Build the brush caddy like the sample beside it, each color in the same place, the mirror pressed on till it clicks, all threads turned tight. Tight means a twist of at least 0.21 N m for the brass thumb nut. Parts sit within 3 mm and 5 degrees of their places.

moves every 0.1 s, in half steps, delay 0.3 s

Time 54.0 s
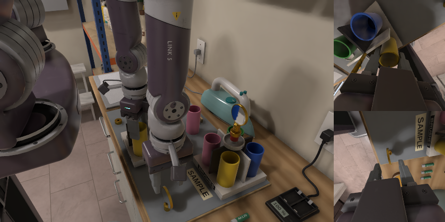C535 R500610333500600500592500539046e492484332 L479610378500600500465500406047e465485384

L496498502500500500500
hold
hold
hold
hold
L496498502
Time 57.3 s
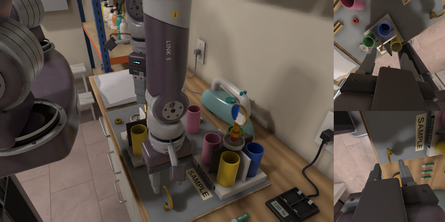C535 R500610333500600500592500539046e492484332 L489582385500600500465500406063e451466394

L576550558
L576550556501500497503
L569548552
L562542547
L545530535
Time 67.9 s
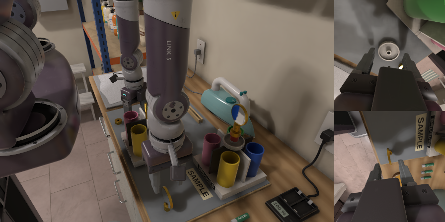C535 R500610333500600500592500539046e492484332 L471631428500600500440500420072e462505425

hold
hold
L500500500500500500460
L500500500500500500460
L497500499499500498460
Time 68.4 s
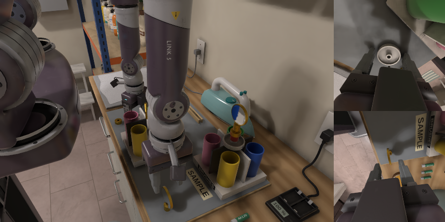C535 R500610333500600500592500539046e492484332 L471635428500600500440500420072e462508425

L497500499499500498490
L497500499500500500490
L497500499500500500490
hold
hold
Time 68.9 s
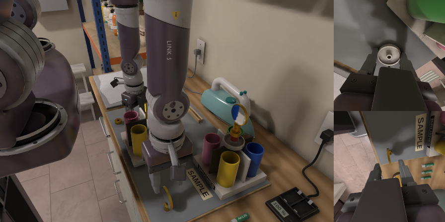C535 R500610333500600500592500539046e492484332 L471635428500600500440500420057e462508425

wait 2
L498484501
L498466501
L497446499500498500500
L497430499500496500500
L499416498499496503500
L499408498499496503500
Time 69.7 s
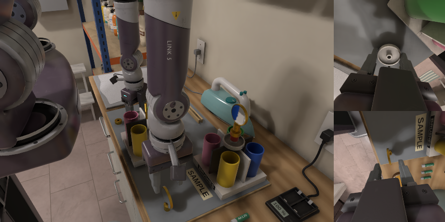C535 R500610333500600500592500539046e492484332 L471630428501600500440501420057e462505425

L499426494
L499456489500498500500
L501470488
L502474490
L500476491500498500500
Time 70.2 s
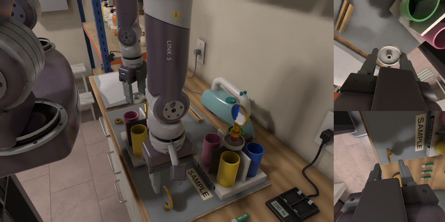C535 R500610333500600500592500539046e492484332 L472609427500600500442500418057e462483425

L501474488498498501500
L500472487498498501500
L507464470498492501500
L517450442498484501500
L525450418498482501500
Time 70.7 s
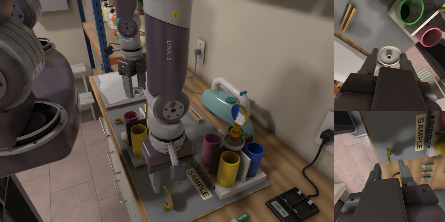C535 R500610333500600500592500539046e492484332 L473601424500600501444501417057e461476421

L532460403499482498500
L532472405499482498500
L531478415498484501500
L525486434498486501500
L512500458497490499500
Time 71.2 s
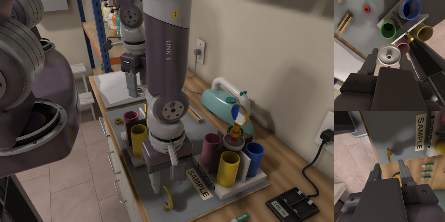C535 R500610333500600500592500539046e492484332 L479590404500600501456501410057e455468407

L505506479
L499504494
hold
hold
L498500501
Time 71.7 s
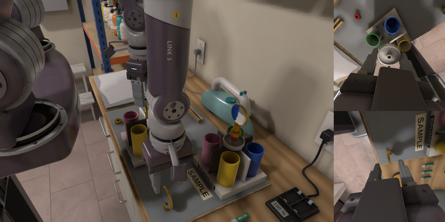C535 R500610333500600500592500539046e492484332 L484589391500600500465500406057e455468397

L501506502502500499500
L502510504
L502510504
L499510503
L496510502
L496508500
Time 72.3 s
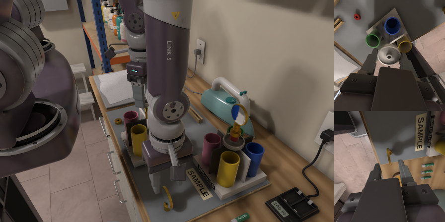C535 R500610333500600500592500539046e492484332 L484590392500600500465500406057e456469397

L498508501
hold
hold
hold
L496514500
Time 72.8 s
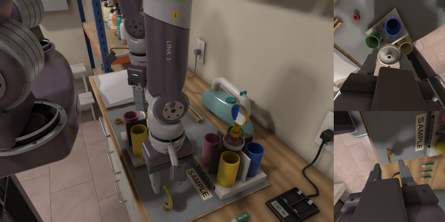C535 R500610333500600500592500539046e492484332 L484593392500600500465500406057e458471397

L496532500
L498540501
L500540500
L498536501
L496530500
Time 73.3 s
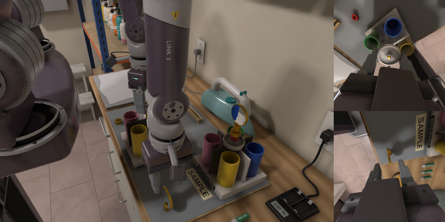C535 R500610333500600500592500539046e492484332 L484596392500600501465500406057e461474396

L496518500
L496506502500500500510
L498500501500500500509
L498500501
hold
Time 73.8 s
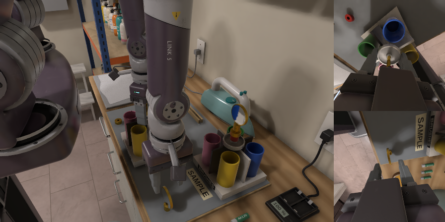C535 R500610333500600500592500539046e492484332 L484606392500600500465500406057e466481395

L496496502
L496488502
L497480499
L497474499
L498466501
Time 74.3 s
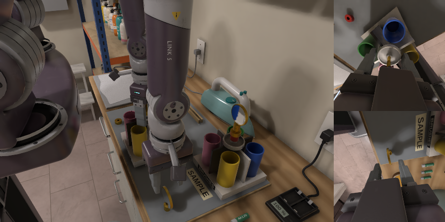C535 R500610333500600500592500539046e492484332 L484606392500600500465500406066e467481395

L499446503500502500500
L501432506500504500497
L510432515500506500500
L522444529498512501493
L536476549498518501500
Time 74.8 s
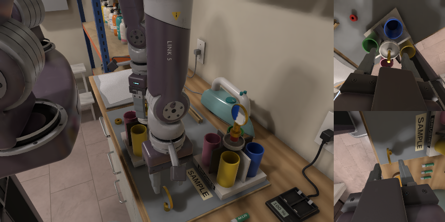C535 R500610333499600500592500539046e492484332 L485597392500600500464500407066e461474396

L550510562500524500495
L556534570502526499500
L555548573502526499495
L551562566500526500500
L545572558502526499500
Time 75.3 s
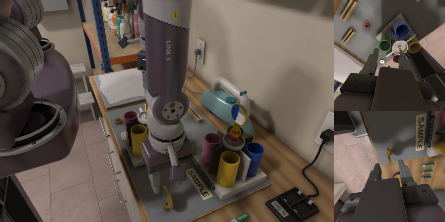C535 R500610333500600500592500539046e492484332 L493587402500600499451499413053e458470404

L532578544502518499500
L521580532501510497500
L512582519501506497500
L505580509501504497497
L502566504501504497500
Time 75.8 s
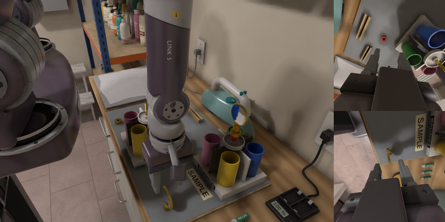C535 R500610333500600500592500539046e492484332 L506604418499600499433499426048e471487415

L498548501
L496526500
L497508499
L497500499
hold
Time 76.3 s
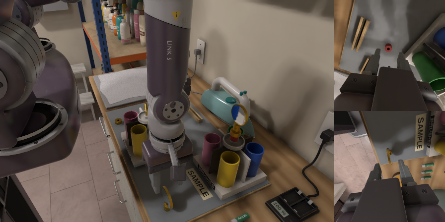C535 R500610333500600500592500539046e492484332 L509623421500600500430500429045e478504418

hold
hold
L499518503500500500491
L503536505
L502540504
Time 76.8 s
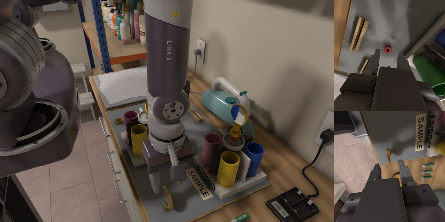C535 R500610333500600500592500539046e492484332 L509625421500600500430500429045e478504417

L498534501
L497522499
L497512499
hold
L498500501
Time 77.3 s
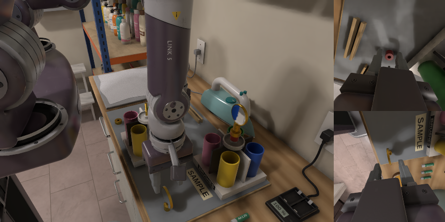C535 R500610333500600500592500539046e492484332 L509634422500600500430500429036e480512418

L498498501500500500464
hold
L498500501
hold
hold
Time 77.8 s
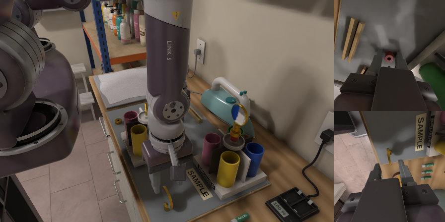C535 R500610333500600500592500539046e492484332 L509635422500600500430500429021e481514418

hold
L497484499
L497466499
L497444499
L495428498500498500500
L488414490500494500500
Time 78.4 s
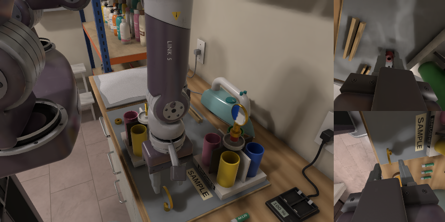C535 R500610333500600500592500539046e492484332 L509632422500600500430500429020e481513418

L480406479501492502500
L468408464501486502500
L460416453499478503500
L453424443498476501500
L449432439498476501500
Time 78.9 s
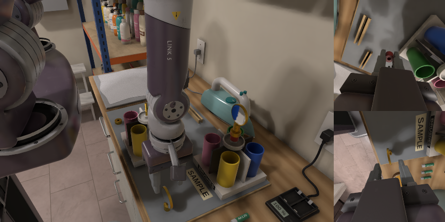C535 R500610333500600500592500539046e492484332 L506611418501600501434501425020e475494416

L445434436499476503500
L445436436499478503500
L447440440500480500500
L452448446500480500500
L466468459499486503500
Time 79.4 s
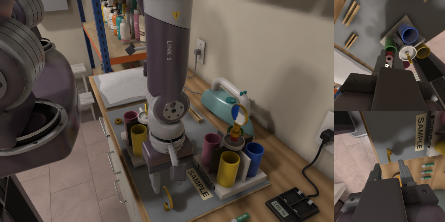C535 R500610333499600500592500539046e492484332 L493591402501600500452501412020e462474405

L479490477499492503500
L490498489498494501500
hold
hold
hold
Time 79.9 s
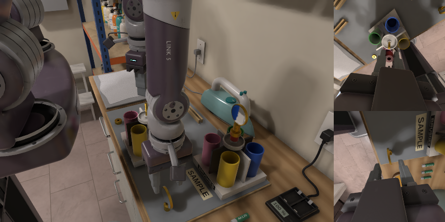C535 R500610333500600500592500539046e492484332 L484583391500600501464501407020e451465398

L499516503
L500530504
L500534504
L498530501
L497520499
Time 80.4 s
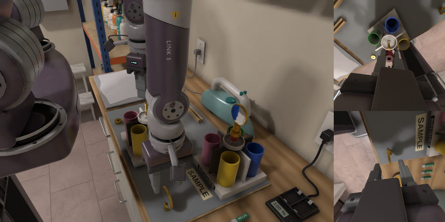C535 R500610333500600500592500539046e492484332 L484585391500600500465500406020e452466398

L496512500
L496508502
L496506502
L498504501
hold
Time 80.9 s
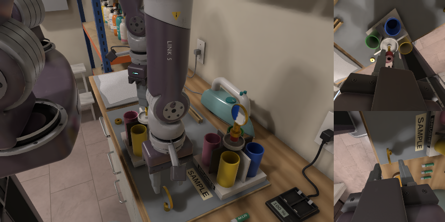C535 R500610333500600500592500539046e492484332 L484592392500600500465500406020e457471397

hold
hold
L496518500
L496536500
L498540501
L498536501
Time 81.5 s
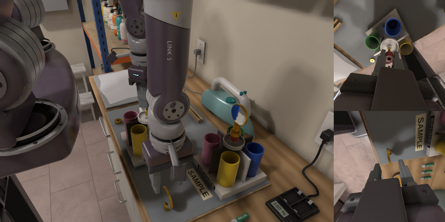C535 R500610333500600500592500539046e492484332 L485593392500600500465500406020e458471397

L497522499499500498500
L496506500499500498514
hold
hold
L498500501
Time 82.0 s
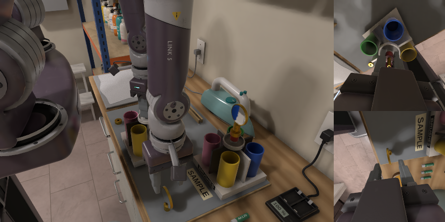C535 R500610333500600500592500539046e492484332 L485602392500600500465500406020e464479396

L500498500
L498490501
L498480501
L496472500
L496464500
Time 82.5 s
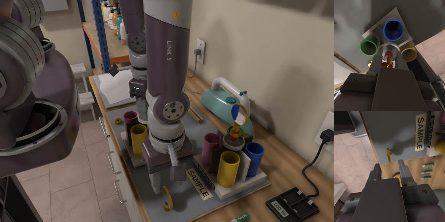C535 R500610333500600500592500539046e492484332 L485602392500600500465500406034e464479396

L496450502
L496438505
L488446511
L477466521500500500504
L464500534
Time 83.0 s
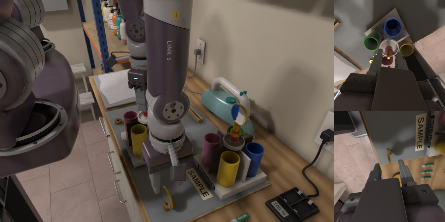C535 R500610333500600500592500539046e492484332 L484594392501600500465500406034e458472397

L451530545501500502503
L443548551
L439556556500502500503
L435560558
L433562559500500500503
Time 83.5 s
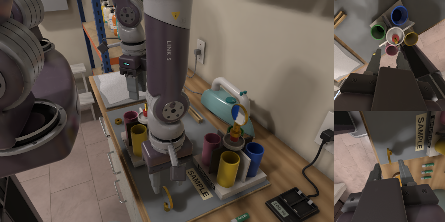C535 R500610333500600500592500539046e492484332 L477589399500600500465500406041e453467402

L435560558
L439560556
L448568544
L461572533
L478562518
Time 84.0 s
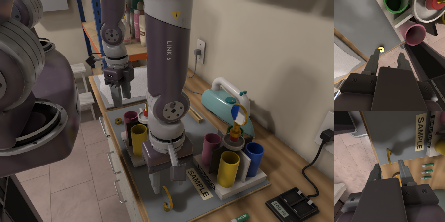C535 R500610333500600500592500539046e492484332 L461606415500600499464499407047e463479417

L491548505502500499503
L496526500
hold
hold
Le489494492
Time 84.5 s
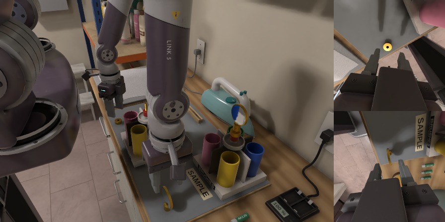C535 R500610333500600500592500539046e492484332 L452623423500600500464500407047e469499430

hold
hold
hold
hold
hold
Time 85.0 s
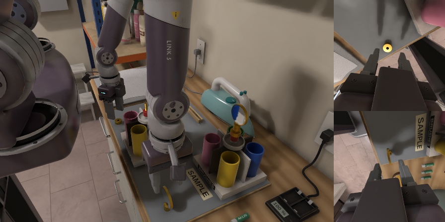C535 R500610333500600500592500539046e492484332 L452625423500600500464500407050e469500430

L500500500
hold
L499498498
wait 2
L500518504500500500492
L502538508
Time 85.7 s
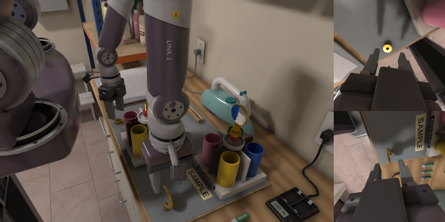C535 R500610333500600500592500539046e492484332 L452625423500600500464500407050e469500429

L502542508
L499536503
L497524499
L497512499
hold
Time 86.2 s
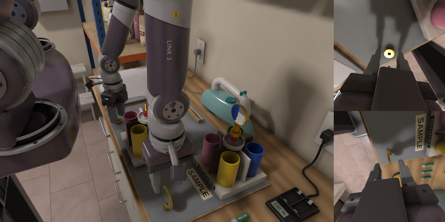C535 R500610333500600500592500539046e492484332 L453632424500600500464500407042e471507431

hold
L498498501500500500460
L498500501500500500460
L499500498500500500460
L499500498500500500490
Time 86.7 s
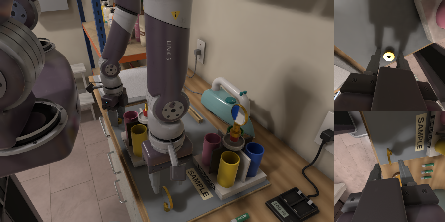C535 R500610333500600500592500539046e492484332 L453635424500600500464500407042e472511432

L497500499500500500490
L497500499500500500490
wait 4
L497484499
L499466498500498500500
L503446496500494500500
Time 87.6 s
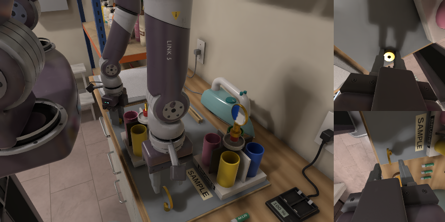C535 R500610333500600500592500539046e492484332 L453635424500600500464500407027e472511432

L504432494500488500500
L510436488500478500500
L516450483500470500500
L520458478500466500500
L525460474500462500500
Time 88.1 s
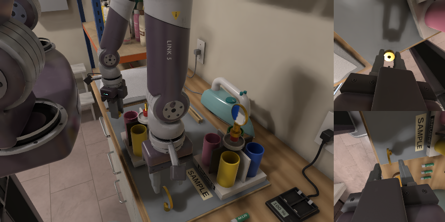C535 R500610333500600500592500539046e492484332 L453624424500600500469500405027e469499429

L527462473500462500500
L524464472500462500500
L524464472500462500500
L527464473500462500500
L527464473499464498500
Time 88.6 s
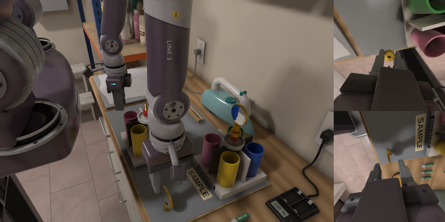C535 R500610333500600500592500539046e492484332 L460612417500600501501501400027e465485418

L527464473499464498500
L525464474498462501500e473472478
L527462473500462500500e471474479
L527460473500464500500e473474478
L527462473500462500500e478478480
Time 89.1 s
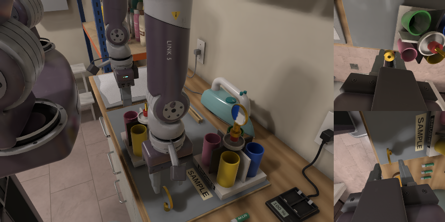C535 R500610333500600500592500539046e492484332 L467602409500600500537500407027e460476409

L526464471500462500500e480480479
L526464471500462500500e481480480
L526464471500462500500e483482484
L524464472500462500500e484484486
L524464472500462500500e485486488
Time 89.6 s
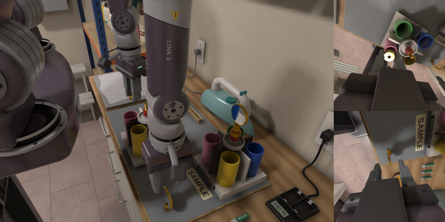C535 R500610333500600500592500539046e492484332 L475592401500600500567500426027e453469403

L523466475500464500500e488490490
L519478479499470498500e494496492
L512494485499478498500
L505500493500488500500
hold
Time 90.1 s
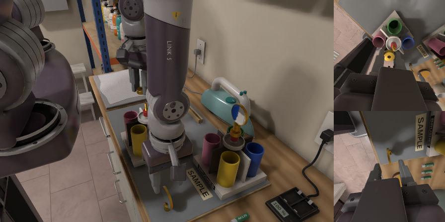C535 R500610333500600500592500539046e492484332 L482582393499600500589501455027e448465399

hold
hold
hold
hold
L496498500
hold
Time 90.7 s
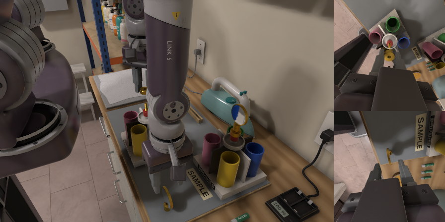C535 R500610333500600500592500539046e492484332 L484582391500600500594500465027e449465398

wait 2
L499520503499500498500
L501540506
L500540504499500498500
L498530501
L496520500
L496512500
